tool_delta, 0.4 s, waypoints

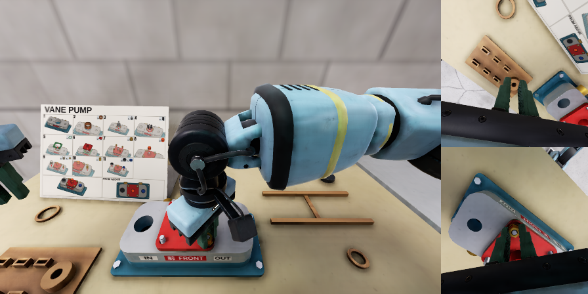R -26 308 176, 0 100 0, -63 0 -78, 16. L -386 223 206, 0 100 1, 87 0 50, 14. Base. Camera 408, 0 51 86, 100 0 0

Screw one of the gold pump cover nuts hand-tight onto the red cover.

R501499499501500598484 L500500499 B500500500
